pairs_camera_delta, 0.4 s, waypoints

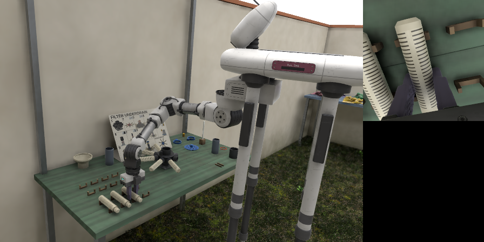R -234 355 1326, -6 96 28, 69 -16 71, 26. Base. Camera 744, 6 -96 -28

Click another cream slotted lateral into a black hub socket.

position x=+11 y=-52 z=-1 rotation rx=-0.3 ry=+4.7 rz=+1.5 grip=-10 | base forward=+0 left=+0 turn_left=+0.0
